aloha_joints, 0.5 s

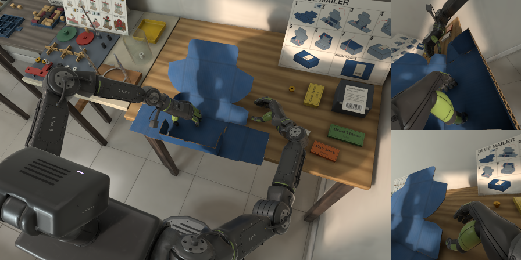R joints 41 28 -23 52 103 -49 -19, 648 -207 918, 8 82 -57, 98 5 21, 50, tips 15 14 125, 21 80 126, 4 79 125, -12 80 122, -28 82 109. L joints 105 19 -141 86 -28 14 125, 517 46 898, 4 2 -100, -32 95 0, 70, tips 15 -5 125, 21 -89 125, 4 -89 125, -13 -89 121, -28 -91 109. Torso joints 467. Base. Camera 50 -325 1866, 40 29 -87, 37 -92 -14
[1.828, 0.323, -2.455, 1.507, -0.493, 0.251, 2.184, 0.73, 0.015, -0.005, 0.125, 0.021, -0.089, 0.125, 0.004, -0.089, 0.125, -0.013, -0.089, 0.121, -0.028, -0.091, 0.109, 0.719, 0.494, -0.406, 0.905, 1.796, -0.856, -0.336, 0.53, 0.015, 0.014, 0.125, 0.021, 0.080, 0.126, 0.004, 0.079, 0.125, -0.012, 0.080, 0.122, -0.028, 0.082, 0.109, 0.467, 0.000, 0.000, 0.000]

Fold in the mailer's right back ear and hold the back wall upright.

[1.825, 0.290, -2.485, 1.492, -0.491, 0.251, 2.205, 0.76, 0.015, -0.004, 0.124, 0.020, -0.096, 0.124, 0.004, -0.089, 0.126, -0.013, -0.089, 0.121, -0.027, -0.091, 0.108, 0.841, 0.382, -0.381, 0.638, 1.810, -0.876, -0.517, 0.53, 0.015, 0.014, 0.124, 0.021, 0.080, 0.125, 0.004, 0.079, 0.125, -0.012, 0.080, 0.122, -0.028, 0.082, 0.109, 0.466, 0.000, 0.000, 0.000]
